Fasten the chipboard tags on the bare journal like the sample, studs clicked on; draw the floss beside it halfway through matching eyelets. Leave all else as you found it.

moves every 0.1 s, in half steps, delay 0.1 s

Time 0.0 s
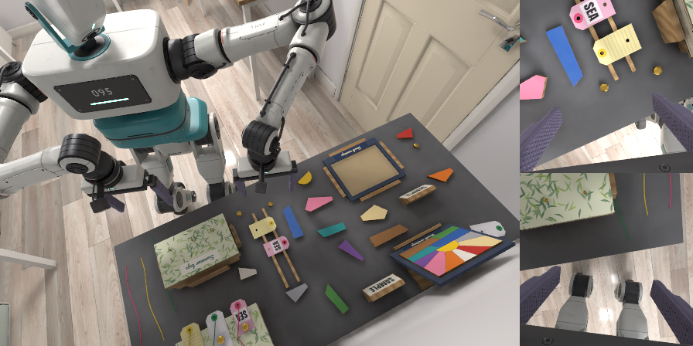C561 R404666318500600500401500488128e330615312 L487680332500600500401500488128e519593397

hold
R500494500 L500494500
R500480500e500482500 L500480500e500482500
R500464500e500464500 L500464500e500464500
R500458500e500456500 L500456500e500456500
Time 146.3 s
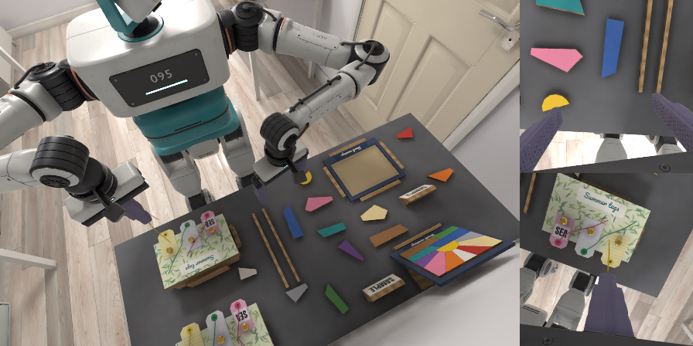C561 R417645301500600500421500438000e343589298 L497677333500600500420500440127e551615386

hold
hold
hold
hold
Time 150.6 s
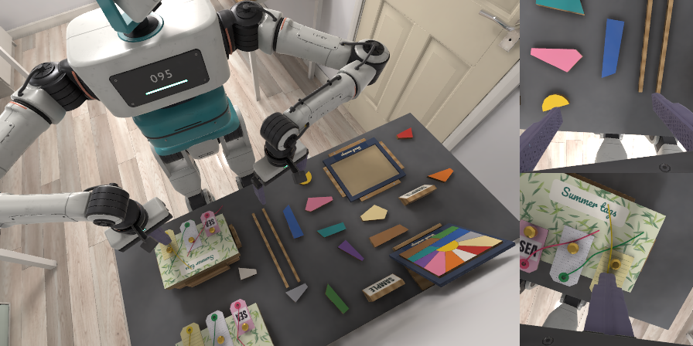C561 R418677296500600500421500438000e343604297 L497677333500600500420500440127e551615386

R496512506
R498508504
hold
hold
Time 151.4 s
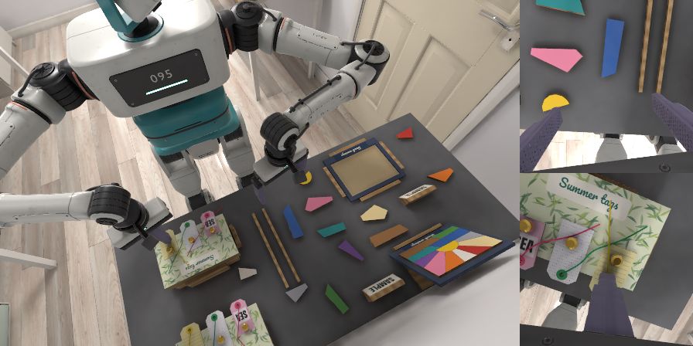C561 R417679297500600500421500438000e342605297 L497677333500600500420500440127e551615386

hold
hold
hold
R500500500500500500515
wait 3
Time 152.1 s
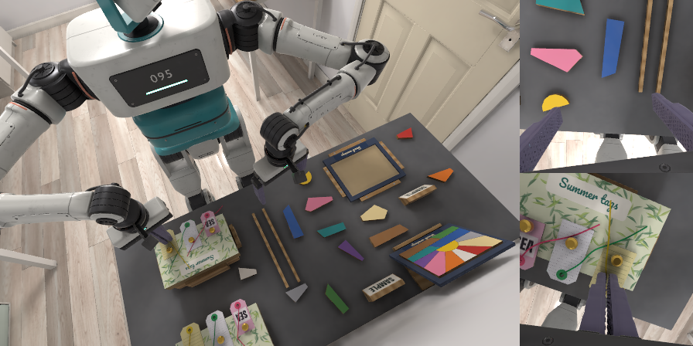C561 R417679297500600500421500438015e342605297 L497677333500600500420500440127e551615386

hold
hold
hold
hold
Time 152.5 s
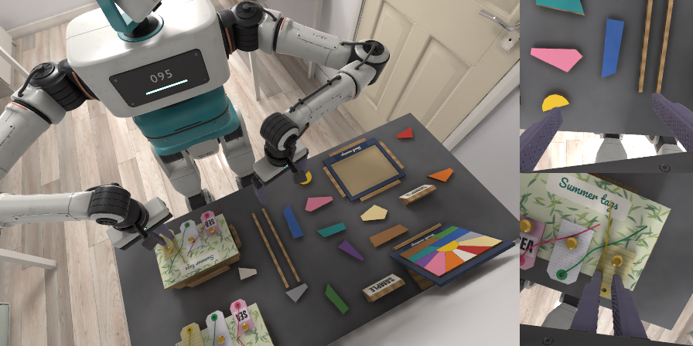C561 R417679297500600500421500438015e342605297 L497677333500600500420500440127e551615386

hold
R500492500
R500480500500500500513
R500466500e498476502
R500452500500500500540 Le500500500
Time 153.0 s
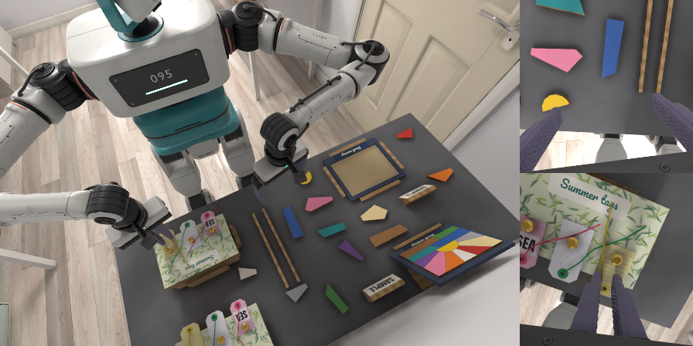C561 R417676297500600500421500438015e342602297 L497677333500600500420500440127e551616386

R500440500500500500540
R500432500500500500540
R500428498502500500540
R500424498502500500540
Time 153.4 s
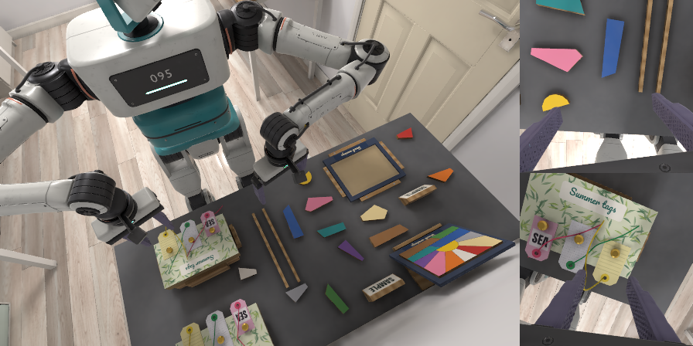C561 R417662297500600500421500438076e341595298 L497677333500600500420500440127e551615386

R500426500500500502540
R500434500500500502522
R502450500500500500500
R502468500
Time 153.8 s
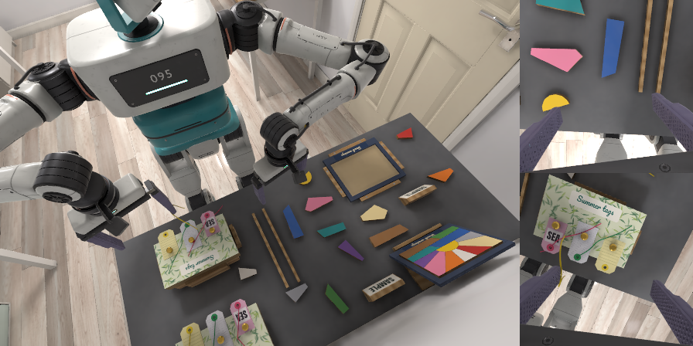C561 R417648297500600500421500438128e342590298 L497677333500600500420500440127e551615386

R500486500
hold
hold
hold
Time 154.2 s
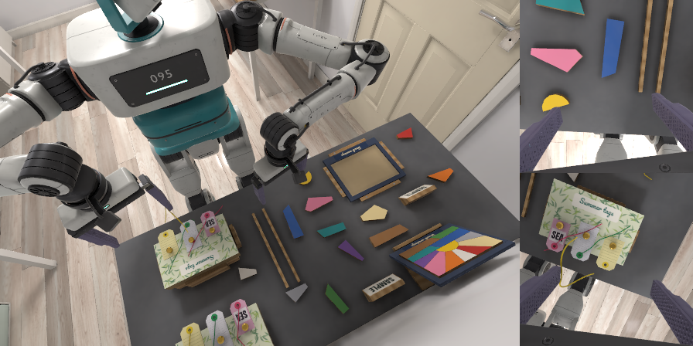C561 R417644297500600500421500438128e343588299 L497677333500600500420500440127e551615386

R500500500
hold
hold
hold
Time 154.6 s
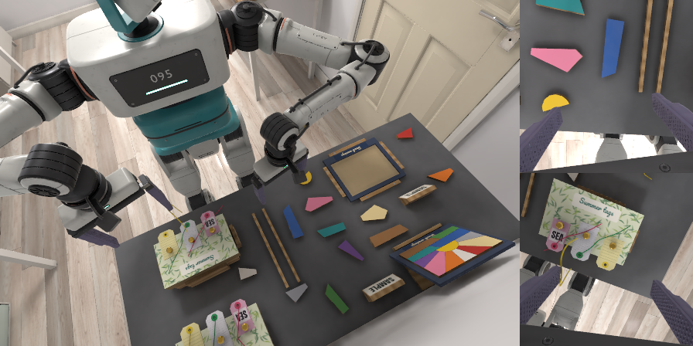C561 R417644297500600500421500438128e343588299 L497677333500600500420500440127e551615386

hold
hold
hold
hold
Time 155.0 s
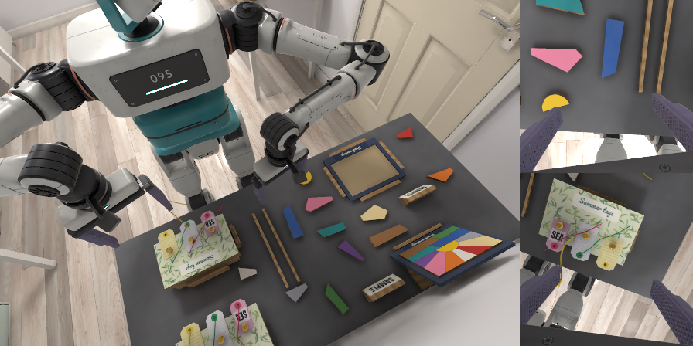C561 R417644297500600500421500438128e343588299 L497677333500600500420500440127e551615386

hold
hold
hold
hold
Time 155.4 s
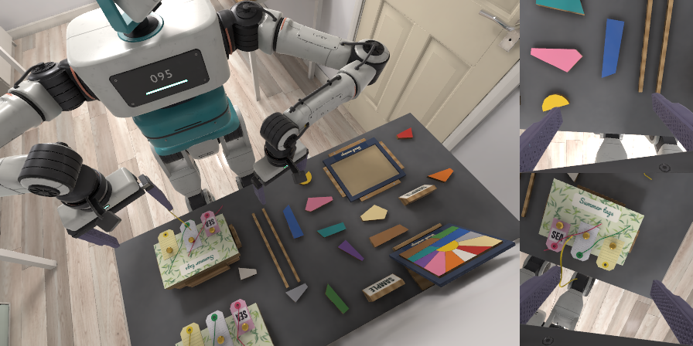C561 R417644297500600500421500438128e343588299 L497677333500600500420500440127e551615386

hold
hold
hold
hold
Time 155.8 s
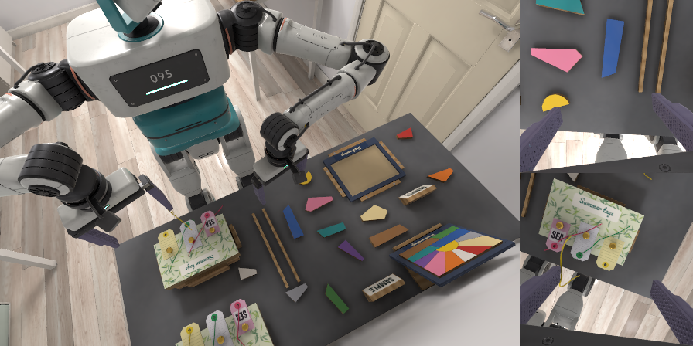C561 R417644297500600500421500438128e343588299 L497677333500600500420500440127e551615386

hold
hold
hold
hold
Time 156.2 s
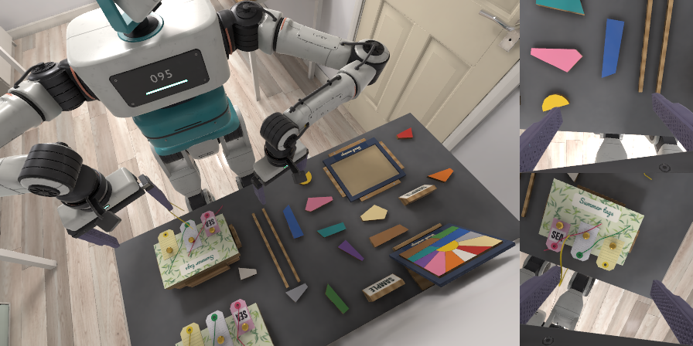C561 R417644297500600500421500438128e343588299 L497677333500600500420500440127e551615386

hold
hold
hold
hold
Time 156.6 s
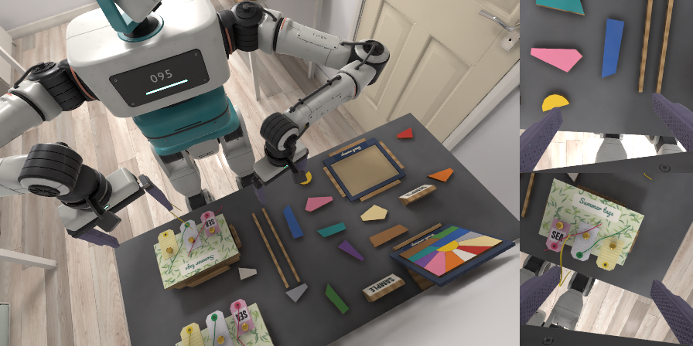C561 R417644297500600500421500438128e343588299 L497677333500600500420500440127e551615386

hold
hold
hold
hold
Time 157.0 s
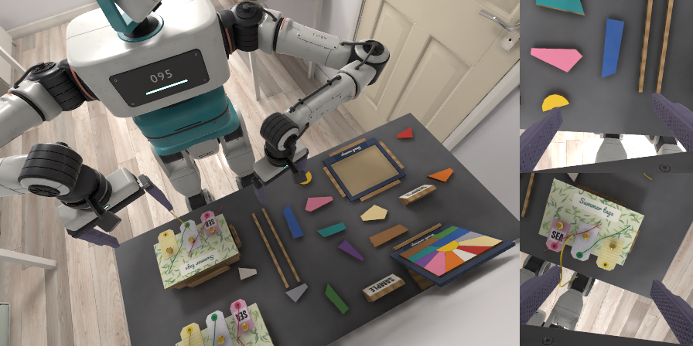C561 R417644297500600500421500438128e343588299 L497677333500600500420500440127e551615386

hold
hold
hold
hold
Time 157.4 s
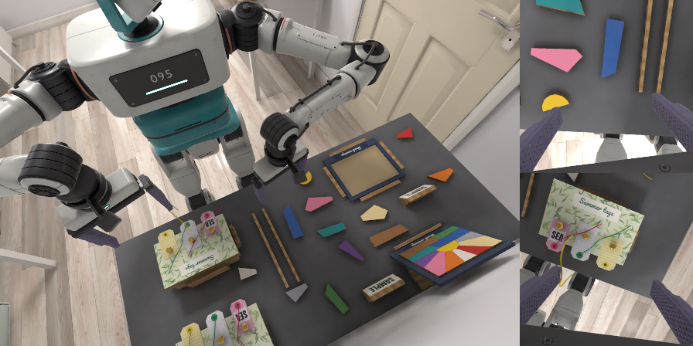C561 R417644297500600500421500438128e343588299 L497677333500600500420500440127e551615386

hold
hold
hold
hold
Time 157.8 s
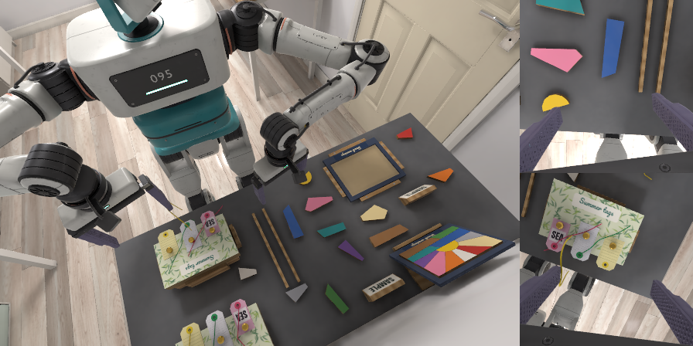C561 R417644297500600500421500438128e343588299 L497677333500600500420500440127e551615386

hold
hold
hold
hold
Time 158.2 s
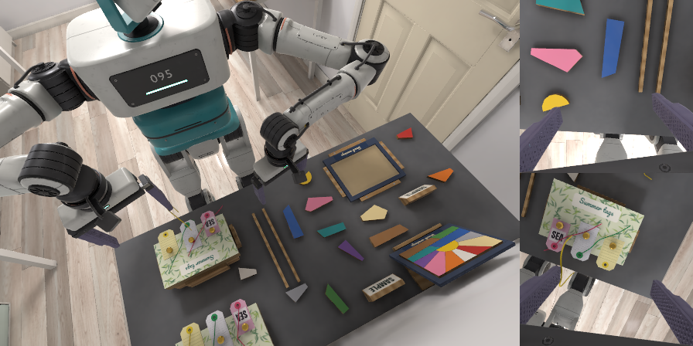C561 R417644297500600500421500438128e343588299 L497677333500600500420500440127e551615386

hold
hold
hold
hold
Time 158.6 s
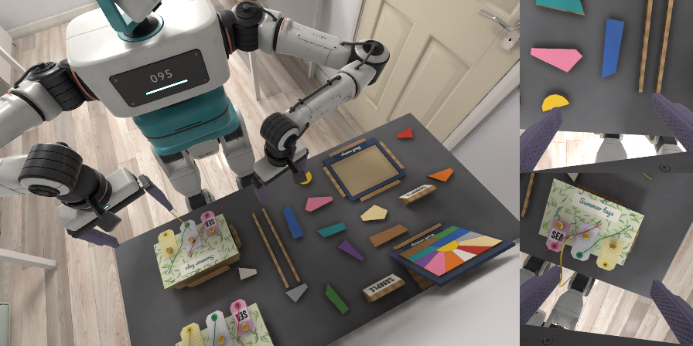C561 R417644297500600500421500438128e343588299 L497677333500600500420500440127e551615386

hold
hold
hold
hold
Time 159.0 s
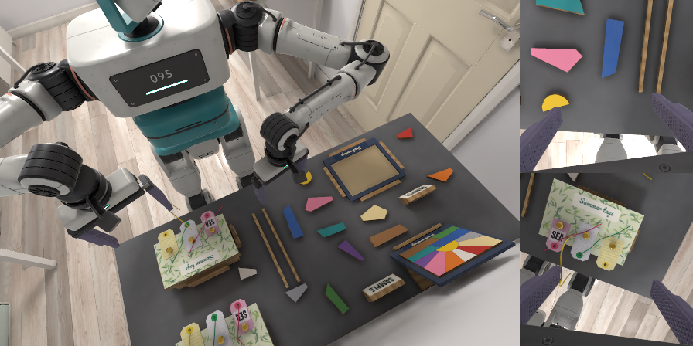C561 R417644297500600500421500438128e343588299 L497677333500600500420500440127e551615386

hold
hold
hold
hold
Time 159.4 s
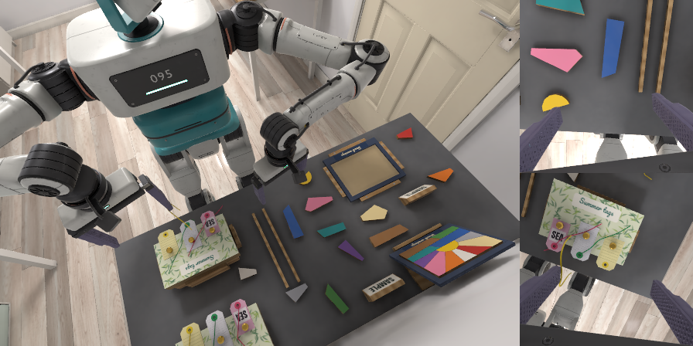C561 R417644297500600500421500438128e343588299 L497677333500600500420500440127e551615386

hold
hold
hold
R500500500500500500494
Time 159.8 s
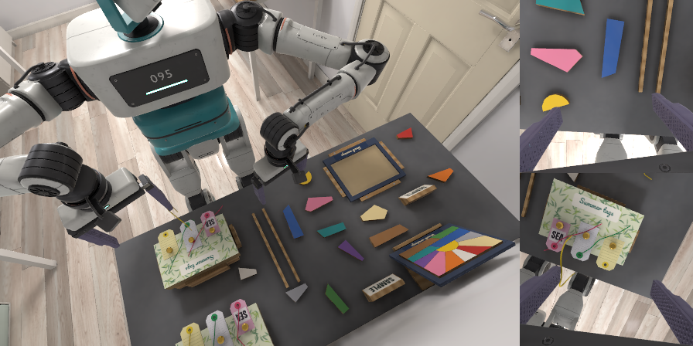C561 R417644297500600500421500438128e343588299 L497677333500600500420500440127e551615386

hold
hold
hold
hold
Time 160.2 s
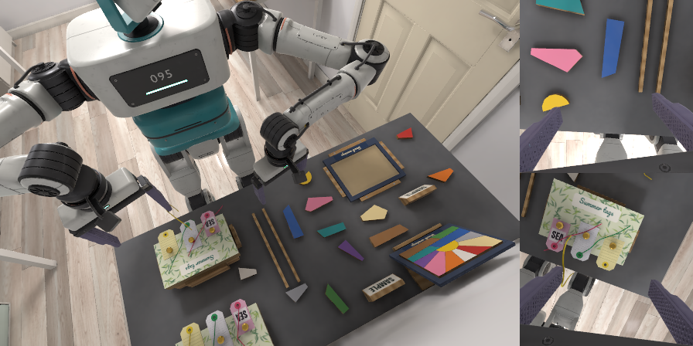C561 R417644297500600500421500438122e343588299 L497677333500600500420500440127e551615386

hold
R500502502500500500487
R500502504
R500502504500500500480
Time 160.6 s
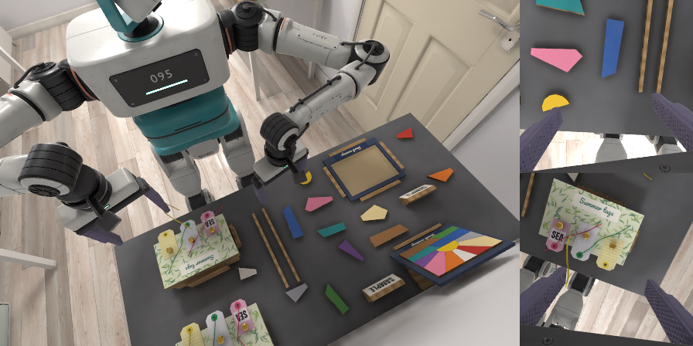C561 R417644297500600500421500438109e343588299 L497677333500600500420500440127e551615386

R500502504
R500502504500500500475
R500504506
R499504508500500500471
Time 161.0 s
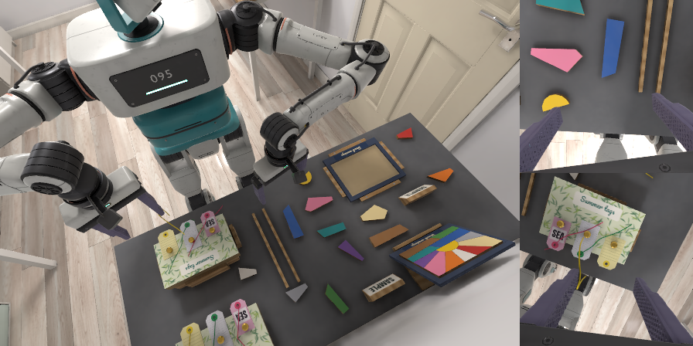C561 R417644298500600500421500438064e343588299 L497677333500600500420500440127e551615386

R499504508
R500502506500500500476
R500502504
R502502504500500500490
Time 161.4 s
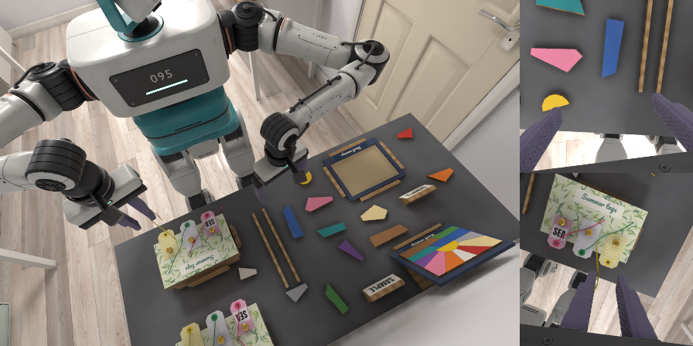C561 R417645300500600500421500438018e342589299 L497677333500600500420500440127e551615386

R502502504
R500502504
hold
hold
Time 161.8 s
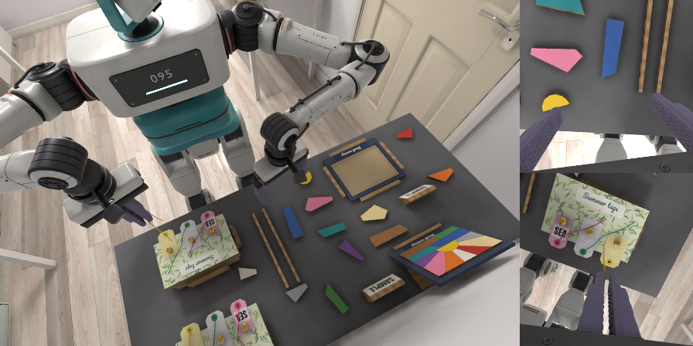C561 R417645301500600500421500438007e343589299 L497677333500600500420500440127e551615386

R500500500500500500493
hold
R500500502
hold
